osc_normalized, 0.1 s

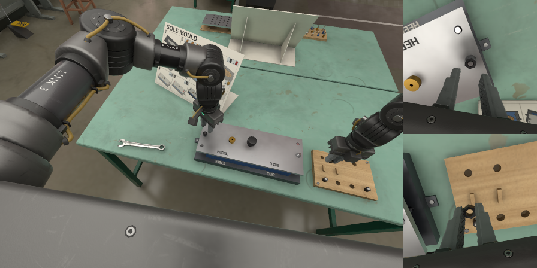R 462 -430 885, 0 0 -100, -4 -100 0, 16. L 515 49 916, 0 0 -100, 65 76 0, 28. Base. Head 9 59. Camera 117 10 1513, 52 8 -85, 15 -99 0

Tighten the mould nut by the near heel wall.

[0.006, 0.038, 0.012, 0.005, 0.001, 0.212, 1.00, -0.002, -0.003, 0.002, 0.000, 0.000, 0.000, 0.49, 0.000, 0.000, 0.000, 0.000, 0.000]
